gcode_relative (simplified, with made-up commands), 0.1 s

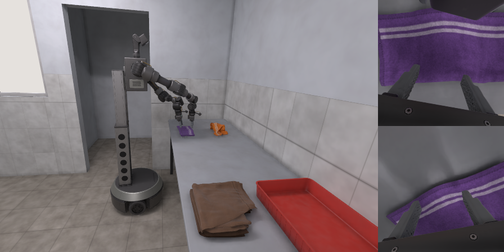R 586 -55 69, 6 4 -100, -31 -95 -6, 72. L 474 -29 70, 24 -1 -97, -31 -95 -7, 72. Base. Camera 91 -1797 638, 24 92 -30, 97 -24 4

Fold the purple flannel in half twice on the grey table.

T1 G91 G1 X-0.7 Y3.0 Z-2.3 A-0.7 B0.0 C3.4 S71.8
T2 G91 G1 X-0.6 Y-2.9 Z-2.3 A-0.8 B-0.5 C3.5 S72.4
